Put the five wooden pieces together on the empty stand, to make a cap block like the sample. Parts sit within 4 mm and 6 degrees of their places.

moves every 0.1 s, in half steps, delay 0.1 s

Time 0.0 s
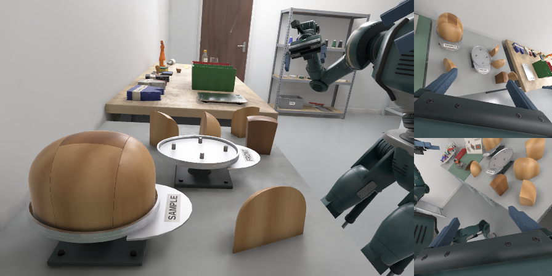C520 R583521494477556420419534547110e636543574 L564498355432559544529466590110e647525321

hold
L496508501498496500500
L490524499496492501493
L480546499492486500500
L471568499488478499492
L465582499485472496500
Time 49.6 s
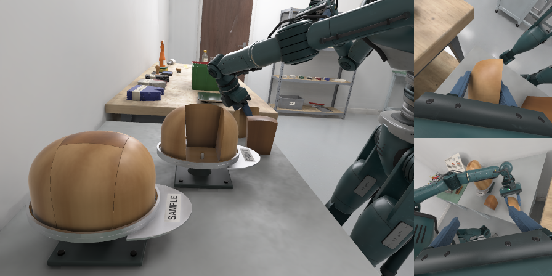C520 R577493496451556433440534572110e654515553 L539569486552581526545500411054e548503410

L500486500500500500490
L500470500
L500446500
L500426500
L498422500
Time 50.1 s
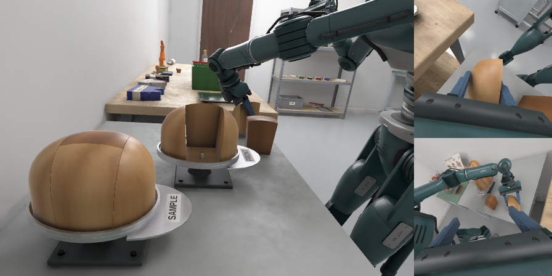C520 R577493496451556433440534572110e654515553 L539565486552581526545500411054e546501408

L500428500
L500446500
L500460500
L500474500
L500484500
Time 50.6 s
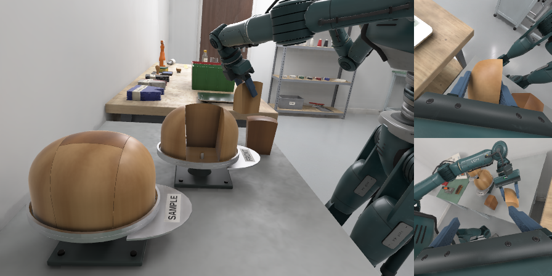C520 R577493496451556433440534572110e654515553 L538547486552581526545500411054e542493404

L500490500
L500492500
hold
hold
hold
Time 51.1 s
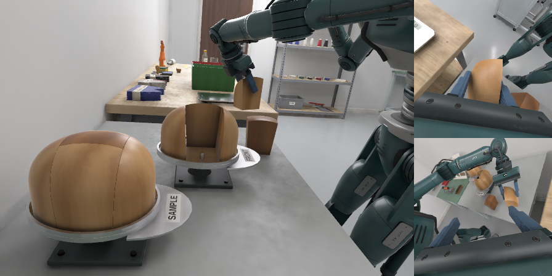C520 R577493496451556433440534572110e654515553 L538544486552581526545500411054e541492403

L497492494500494500500
L494486484500486500500
L487476473500478500500e480484440
L485468465500470498500
L484464461500464498500
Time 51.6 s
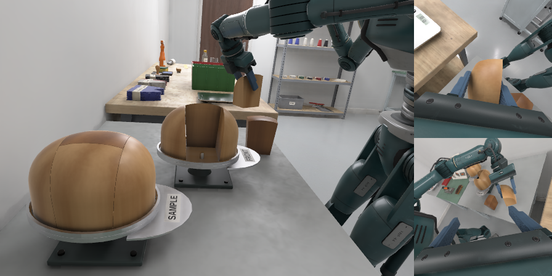C520 R577493496451556433440534572110e654515553 L537541482548582532556500417054e539491396

L484462459500462500500
L482462458500464500500
L482462458500464498500
L482462458500462498500
L482464460500464500500
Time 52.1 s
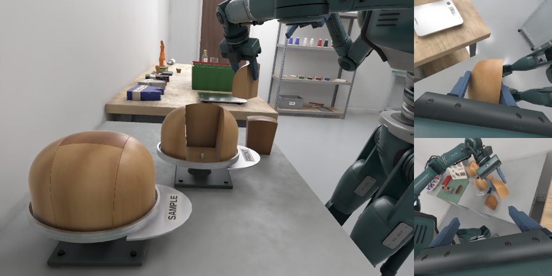C520 R577493496451556433440534572110e654515553 L532531471534581547581500442054e535485374

L482464460500464500500
L482464458500464498500
L482464456500462498500
L482464456500462500500
L482464456500464500500
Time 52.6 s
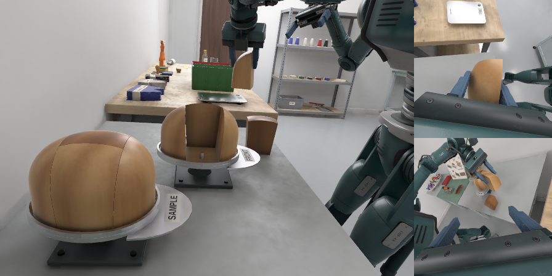C520 R577493496451556433440534572110e654515553 L527522459515581556597500474054e537479356

L482464458498464498500
L480464456498464498500
L482464456500464500500
L482466456500464500500e522472458
L479468454500462500500e524474457
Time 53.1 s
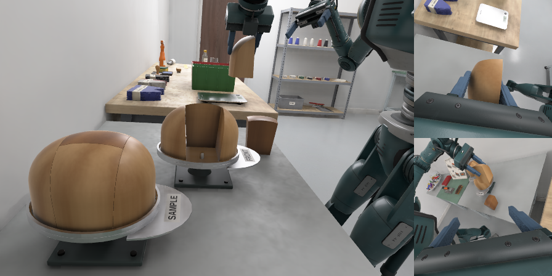C520 R577493496451556433440534572110e654515553 L521512447495581558600500509054e543472343

L479472452500462500500e524480461
L479478450500462500500e525486463
L477482448500464500500e525488465
L477486448500464498500e523490470
L477490446500462498500
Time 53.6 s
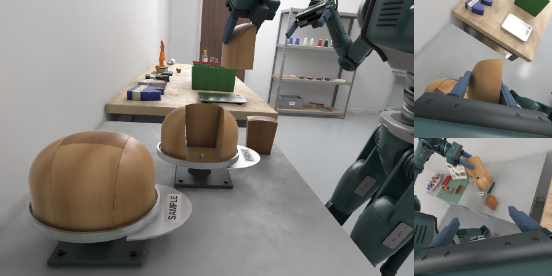C520 R577493496451556433440534572110e654515553 L515506433475581553590500543054e549466332

L474494444500462500500
L474498442498464500500
L476502442498464500500
L476506444500462500500
L477508446500462500500
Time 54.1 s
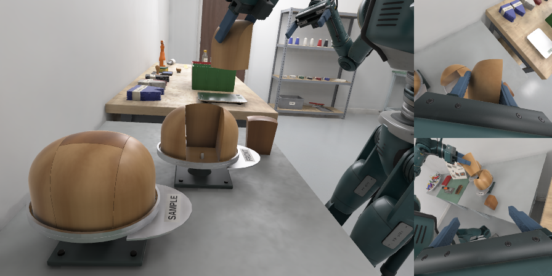C520 R577493496451556433440534572110e654515553 L508505418458581541570500572054e556466325

L479514448500464500500
L479520450500464500500
L481526452500462500500
L481530454500462498500e506502495
L482536456500464498500
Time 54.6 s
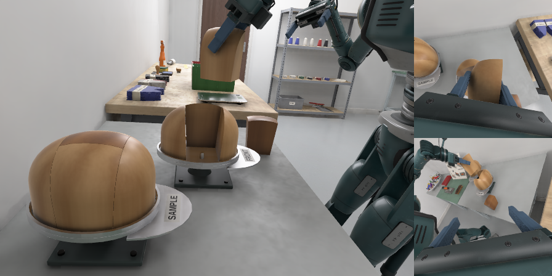C520 R577493496451556433440534572110e654515553 L503511404447581524540499592054e559469320

L484538457498464500500
L486542457498462500500
L486538459500464500500
L489530467500472500500
L492522475500478500500
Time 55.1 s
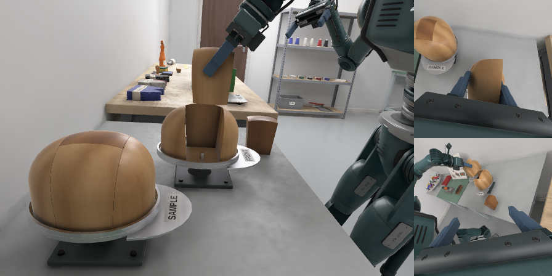C520 R577493496451556433440534572110e654515553 L498522393442581505507499600054e559471320

L494514484500486500500
L497508490500492500500
L499504494500494500500
L500502496
hold
